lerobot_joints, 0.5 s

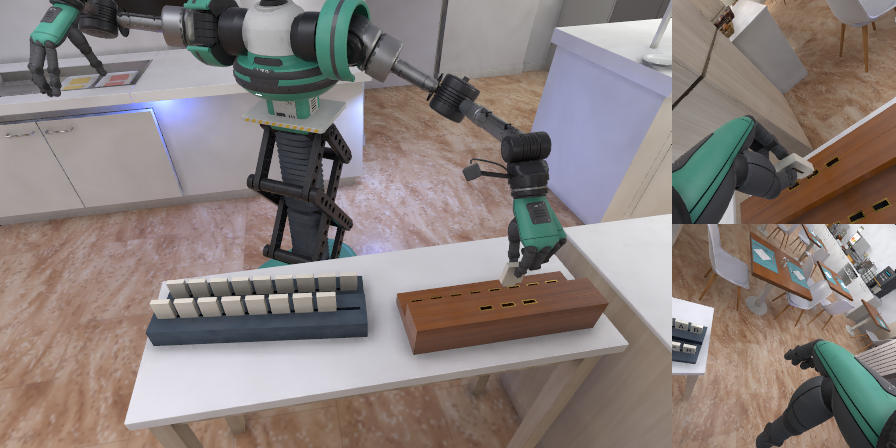R joints 109 62 -74 113 -99 92 -130, 462 -221 466, 0 0 -100, 100 0 0, 96, tips 15 -12 123, 21 106 124, 4 106 125, -13 107 122, -28 104 102. L joints -10 64 32 76 57 -63 5, 399 701 190, 0 0 -100, -86 -51 0, 1, tips 15 -35 125, 17 -56 126, 6 -45 63, -10 -42 56, -22 -42 51. Torso joints 338. Base. Camera 985 608 731, -69 -33 -64, -40 92 -4
{"right_j1.pos": 109.3, "right_j2.pos": 62.3, "right_j3.pos": -74.0, "right_j4.pos": 113.3, "right_j5.pos": -99.1, "right_j6.pos": 91.9, "right_j7.pos": -130.4, "right_grip.pos": 100, "right_thumb_x.pos": 14.9, "right_thumb_y.pos": -12.0, "right_thumb_z.pos": 123.1, "right_index_x.pos": 21.1, "right_index_y.pos": 105.6, "right_index_z.pos": 124.2, "right_middle_x.pos": 3.9, "right_middle_y.pos": 106.3, "right_middle_z.pos": 125.3, "right_ring_x.pos": -12.5, "right_ring_y.pos": 106.7, "right_ring_z.pos": 121.6, "right_little_x.pos": -28.2, "right_little_y.pos": 104.3, "right_little_z.pos": 102.2, "left_j1.pos": -10.0, "left_j2.pos": 64.0, "left_j3.pos": 31.7, "left_j4.pos": 76.0, "left_j5.pos": 57.5, "left_j6.pos": -62.9, "left_j7.pos": 4.8, "left_grip.pos": 1, "left_thumb_x.pos": 15.3, "left_thumb_y.pos": -34.6, "left_thumb_z.pos": 124.6, "left_index_x.pos": 16.8, "left_index_y.pos": -56.2, "left_index_z.pos": 126.5, "left_middle_x.pos": 6.2, "left_middle_y.pos": -45.1, "left_middle_z.pos": 62.8, "left_ring_x.pos": -10.1, "left_ring_y.pos": -42.2, "left_ring_z.pos": 56.0, "left_little_x.pos": -22.0, "left_little_y.pos": -42.0, "left_little_z.pos": 51.0, "t1.pos": 338.1, "forward.pos": 0.0, "left.pos": 0.0, "turn_left.pos": 0.0}

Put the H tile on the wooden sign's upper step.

{"right_j1.pos": 109.3, "right_j2.pos": 62.4, "right_j3.pos": -74.0, "right_j4.pos": 113.4, "right_j5.pos": -99.1, "right_j6.pos": 91.9, "right_j7.pos": -130.5, "right_grip.pos": 100, "right_thumb_x.pos": 14.9, "right_thumb_y.pos": -12.0, "right_thumb_z.pos": 123.1, "right_index_x.pos": 21.1, "right_index_y.pos": 105.6, "right_index_z.pos": 124.3, "right_middle_x.pos": 3.9, "right_middle_y.pos": 106.3, "right_middle_z.pos": 125.3, "right_ring_x.pos": -12.6, "right_ring_y.pos": 106.7, "right_ring_z.pos": 121.6, "right_little_x.pos": -28.2, "right_little_y.pos": 104.3, "right_little_z.pos": 102.2, "left_j1.pos": -3.6, "left_j2.pos": 65.0, "left_j3.pos": 26.6, "left_j4.pos": 61.1, "left_j5.pos": 61.9, "left_j6.pos": -57.2, "left_j7.pos": -6.2, "left_grip.pos": 0, "left_thumb_x.pos": 17.3, "left_thumb_y.pos": -47.7, "left_thumb_z.pos": 120.5, "left_index_x.pos": 18.3, "left_index_y.pos": -42.3, "left_index_z.pos": 121.7, "left_middle_x.pos": 6.2, "left_middle_y.pos": -44.6, "left_middle_z.pos": 63.2, "left_ring_x.pos": -10.7, "left_ring_y.pos": -42.6, "left_ring_z.pos": 55.5, "left_little_x.pos": -21.5, "left_little_y.pos": -41.6, "left_little_z.pos": 51.2, "t1.pos": 338.1, "forward.pos": 0.1, "left.pos": 0.0, "turn_left.pos": 0.0}
